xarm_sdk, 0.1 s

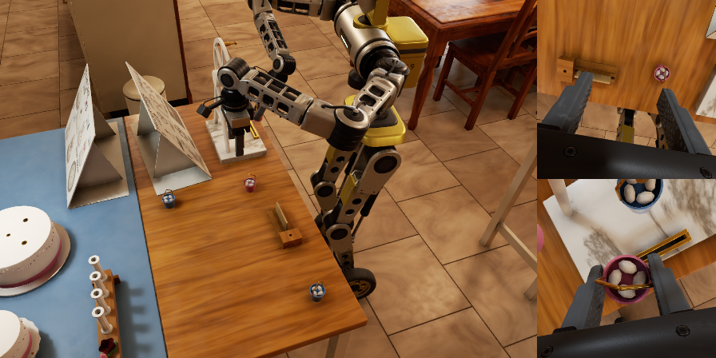R 379 -57 133, 44 -3 -90, -9 -100 -1, 40. L 479 310 310, 3 0 -100, 18 -98 0, 62. Base. Camera 527 1218 1069, -11 -70 -70, -99 14 1
right.set_servo_cartesian([379.4, -57.2, 133.1, -179.2, -26.0, -5.4])
right.set_gripper_position(312)
left.set_servo_cartesian([479.5, 309.7, 310.3, 179.7, -1.6, 10.5])
left.set_gripper_position(482)
base.move(0.0, 0.0, 0.0)

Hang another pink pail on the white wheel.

right.set_servo_cartesian([386.7, -92.3, 146.1, -179.8, -25.9, 3.9])
right.set_gripper_position(235)
left.set_servo_cartesian([479.4, 309.6, 310.4, 179.8, -1.6, 10.5])
base.move(-0.1, 0.0, 0.0)
